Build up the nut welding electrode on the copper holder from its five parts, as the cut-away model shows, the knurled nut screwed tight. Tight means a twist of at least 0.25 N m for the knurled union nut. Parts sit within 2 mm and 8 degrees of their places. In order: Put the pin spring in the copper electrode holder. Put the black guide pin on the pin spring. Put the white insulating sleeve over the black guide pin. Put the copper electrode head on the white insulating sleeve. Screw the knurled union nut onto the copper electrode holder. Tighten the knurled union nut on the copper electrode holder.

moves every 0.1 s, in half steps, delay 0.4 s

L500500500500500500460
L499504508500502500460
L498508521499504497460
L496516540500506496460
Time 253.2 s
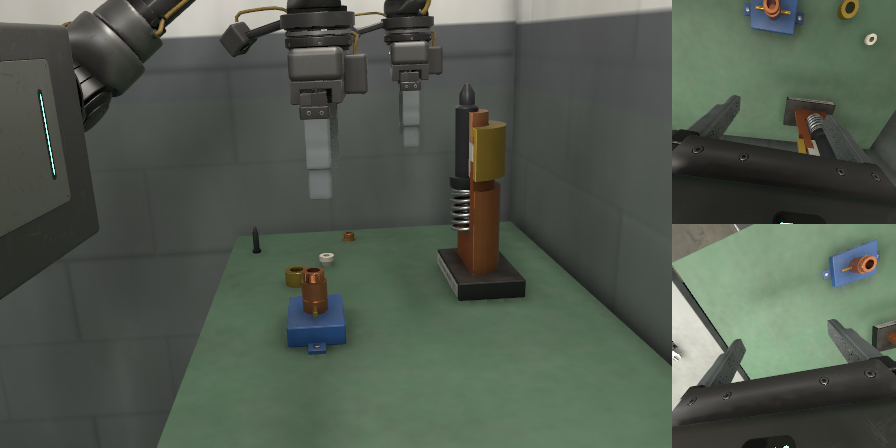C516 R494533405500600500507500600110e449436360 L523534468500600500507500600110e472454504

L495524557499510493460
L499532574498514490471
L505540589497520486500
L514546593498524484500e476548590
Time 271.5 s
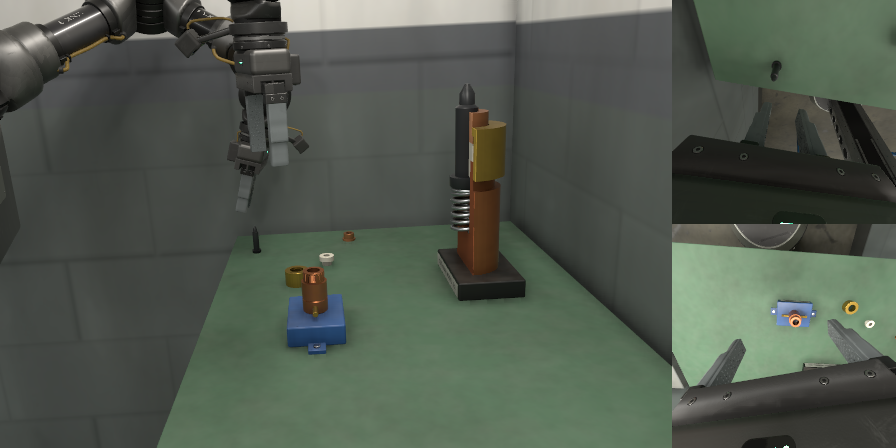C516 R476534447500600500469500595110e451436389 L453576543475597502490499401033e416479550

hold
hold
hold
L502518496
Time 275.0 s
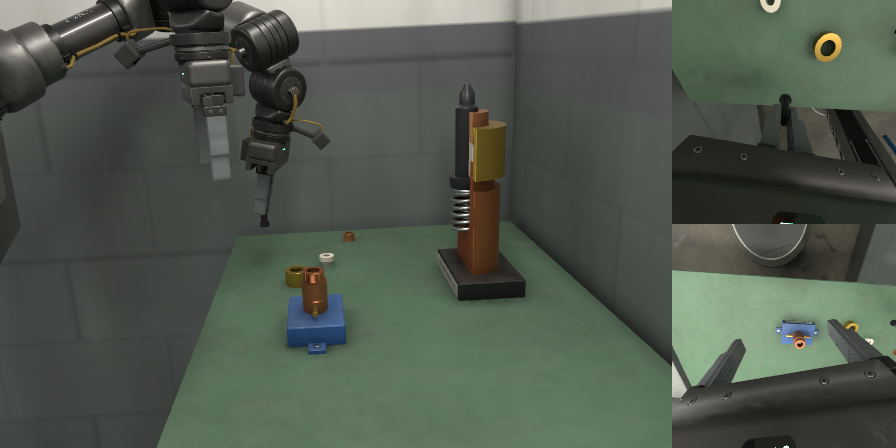C516 R458536441500600500469500595110e446432383 L466568510479598504483500401010e431473533

R464504489 L540482393e539490406
R462504486 L541488394500498500500e535488400
R460504487 L543490395e531494398
R464504489 L539496410
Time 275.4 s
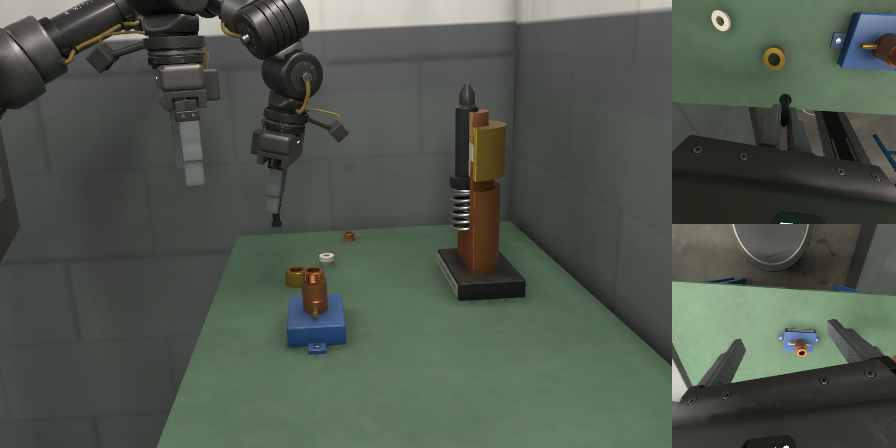C516 R451537439500600500469500595110e448432382 L473563489479598503484500401010e440471517

R469502491 L532502425
R477502492 L525506448
R481502494 L518506464
R488500497 L511504481
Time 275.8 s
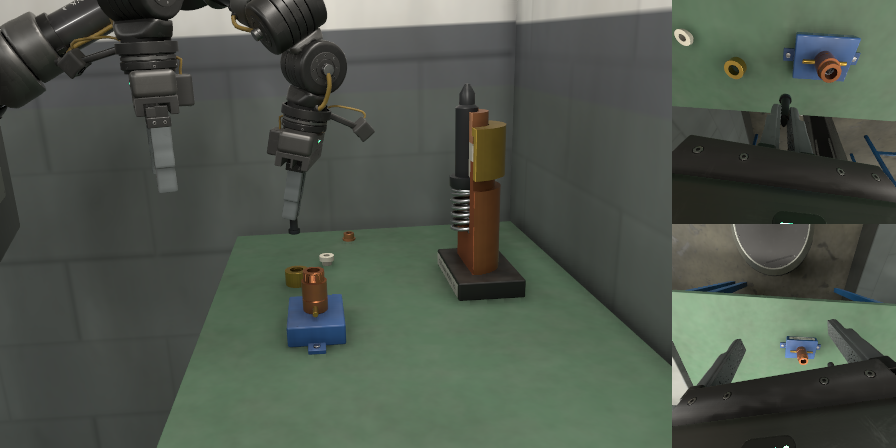C516 R443538436500600500469500595110e446431381 L482560467479598503485500401010e447470496

R494498499 L504502491
L502500496
hold
hold
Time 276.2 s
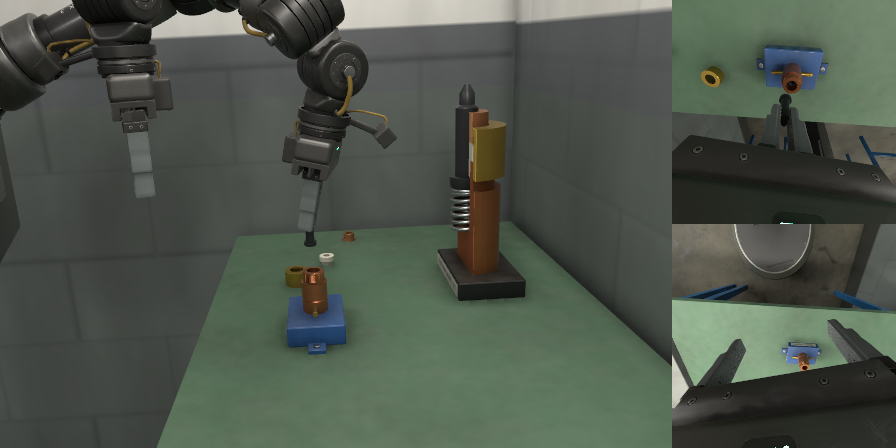C516 R438538434500600500469500595110e445430381 L487561457479598503485500401010e450472487

hold
L498516499500498500500
L497530501
L497536501
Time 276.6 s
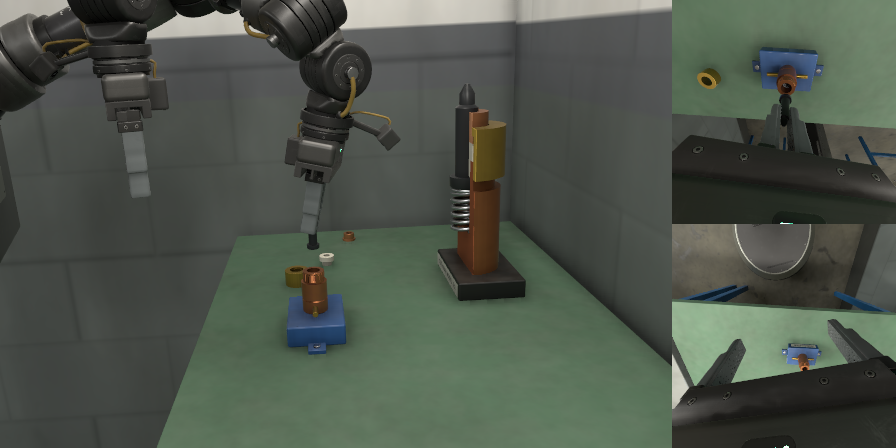C516 R438538434500600500469500595110e444430381 L487561456479598503485500401010e450473486

L500530500
L498528499
L498524499
L500524500
L500522500
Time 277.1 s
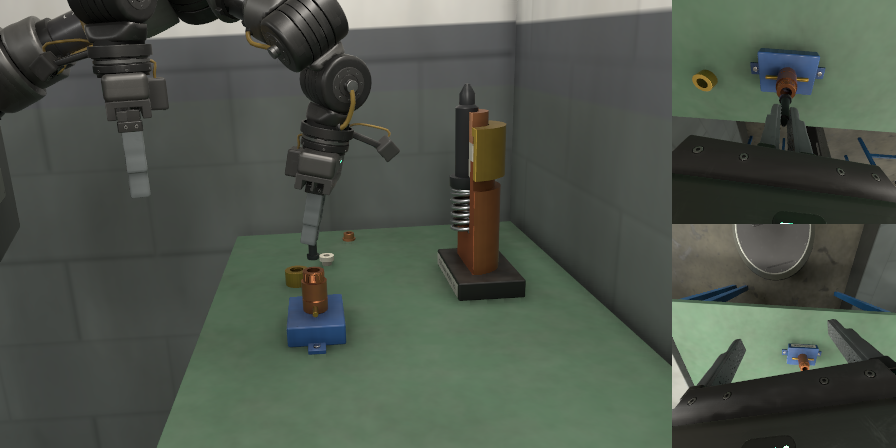C516 R438538434500600500469500595110e444430381 L487567456479598503486500401010e452477487

L500514500
hold
L500500500
hold
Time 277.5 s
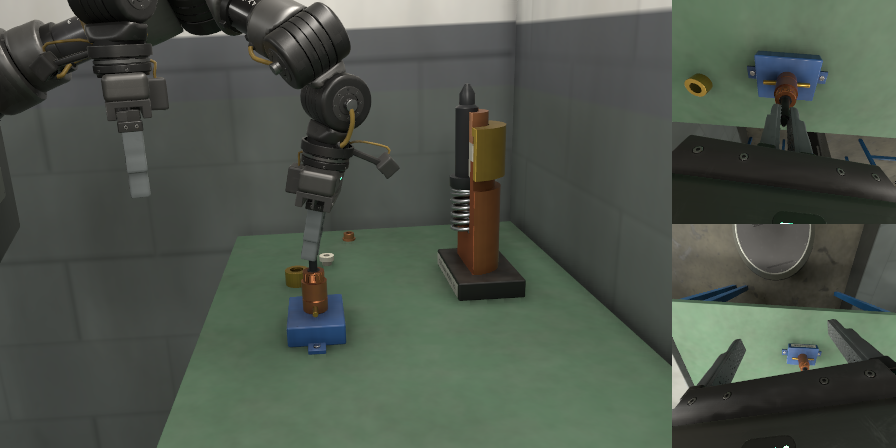C516 R438538434500600500469500595110e444430381 L487572456479598503486500401010e453480488

hold
L500500500500500500510
hold
hold
hold
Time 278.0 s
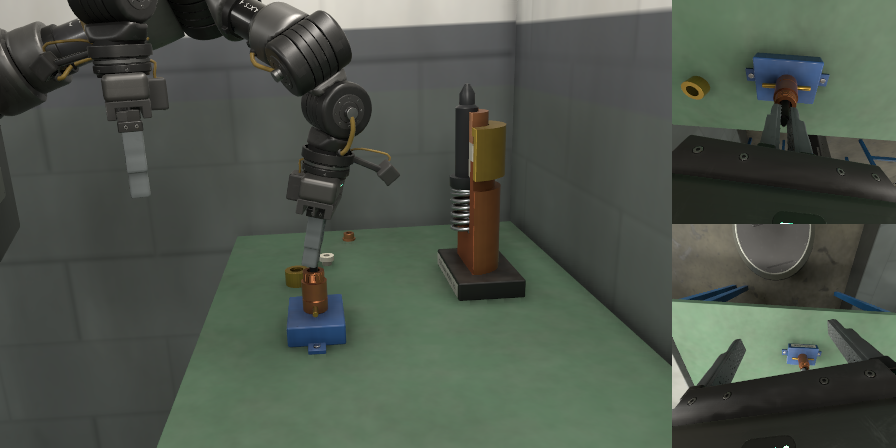C516 R438538434500600500469500595110e444430381 L487573456479598503486500401010e453481488

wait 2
L500492500500500500525
L500476500
L500458504
L500442511499500497500
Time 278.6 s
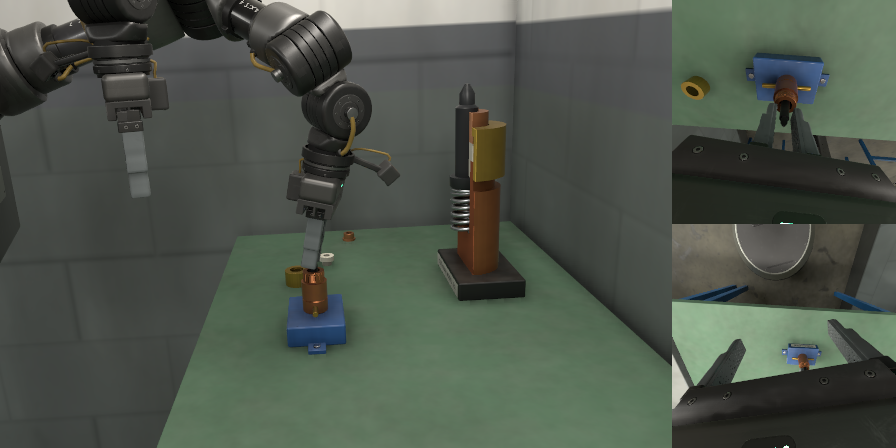C516 R438538434500600500469500595110e444430381 L487573456479598503486500401020e453481488

L501446538500500496500
L504464576499500493500
L508488608498500490500
L508510617498500490500
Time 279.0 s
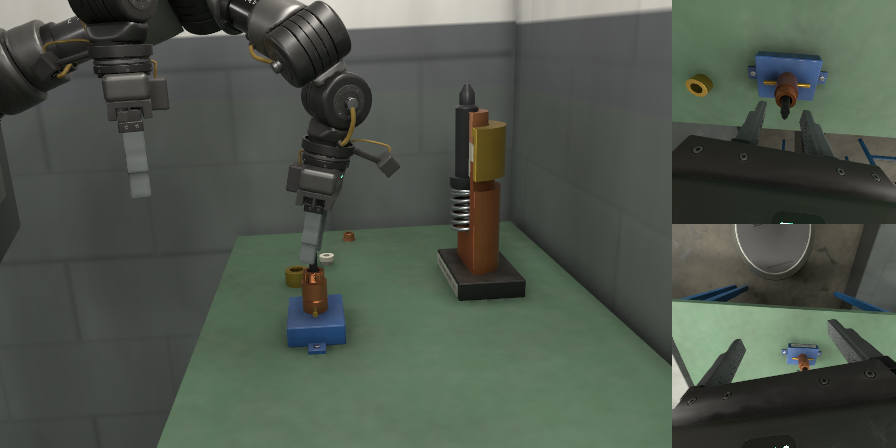C516 R438538434500600500469500595110e444430381 L487567457479598503486500401045e451476489

L508524617499500491500
L507532610499500491500e476510575
L506536607499500491500e475516574
L506542607499500491500e476534581
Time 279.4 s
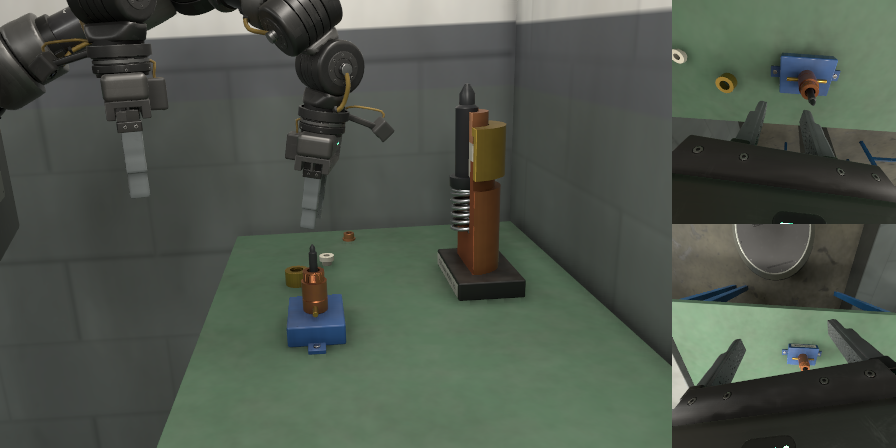C516 R438538434500600500469500595110e445430381 L488561473485599502486500401045e446472504

L507548605498500490500e479546578
L508554603498500490500e479554574
L506556592499500491500e479554563
L504554576501500492500
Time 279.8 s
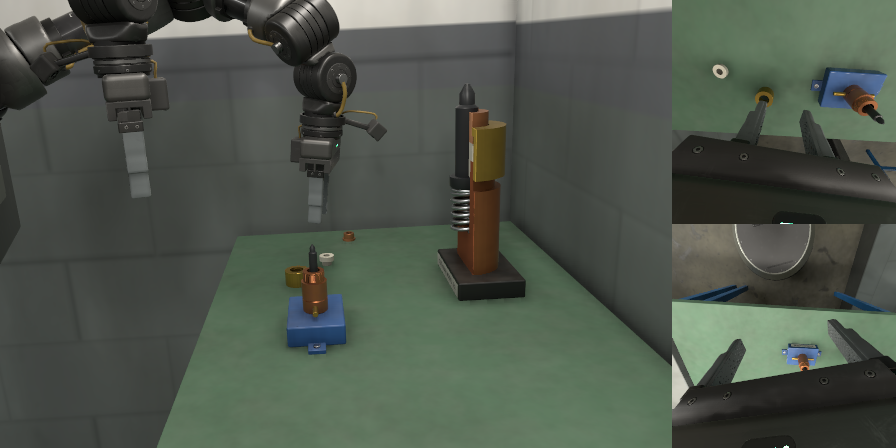C516 R438538434500600500469500595110e444430381 L489568495491600501485500401045e441476520

L505544554501500494500
L504534537e494536524
L502524520e494530519
R500502500 L500514511501500498500e497520512
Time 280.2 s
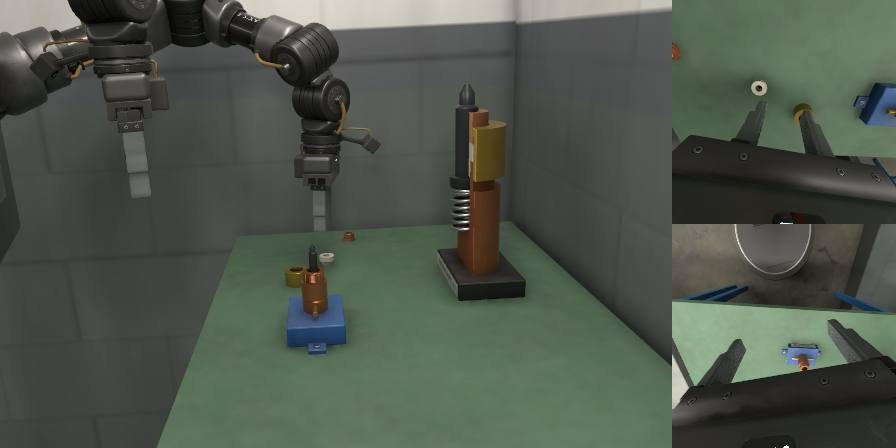C516 R438538435500600500469500595110e444430380 L491579516497600500486499401045e437486533

L500506504
hold
hold
hold
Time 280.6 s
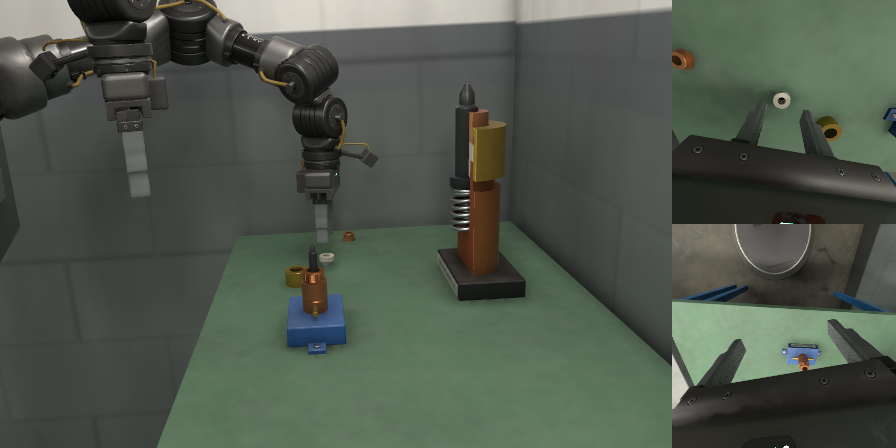C516 R438538434500600500469500595110e444430381 L491586523499600500486500401045e436492537

hold
L500514500
L501528498
L499536497
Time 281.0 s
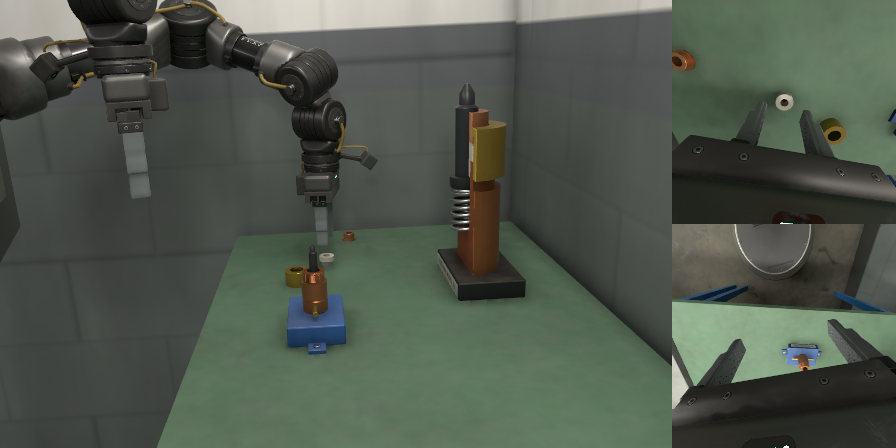C516 R438538434500600500469500595110e445430381 L491586523500600500486500401045e436492537

L501534498
L500526500
L500518500
L500508500
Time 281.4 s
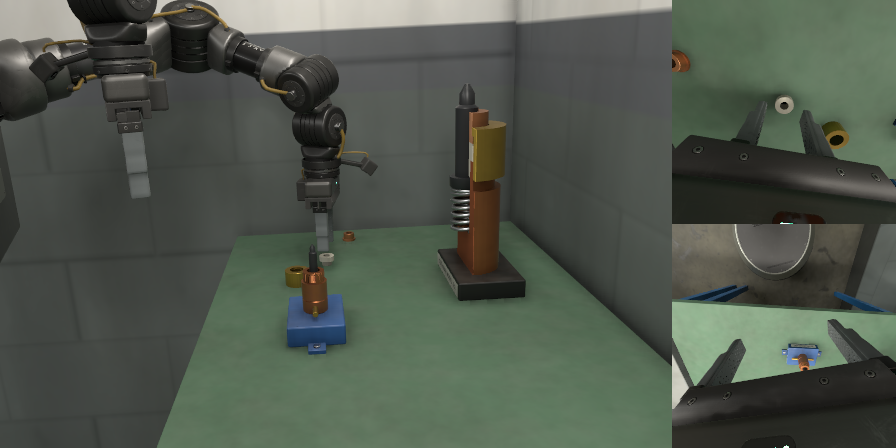C516 R438538434500600500469500595110e445430381 L491591523500600500486500401045e437495537

hold
hold
L498500499500500500460
L500500500500500500460
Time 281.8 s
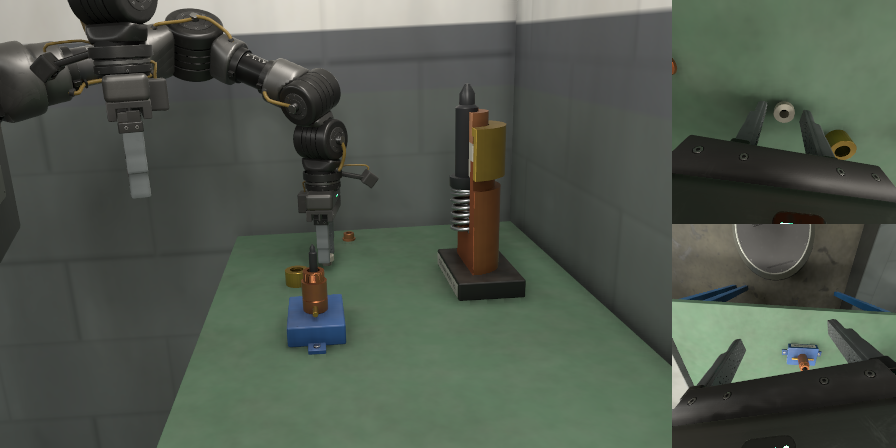C516 R438538434500600500469500595110e445430381 L491595523500600500486500401045e437498537

L500500500500500500460
L501500498500500500462
hold
hold
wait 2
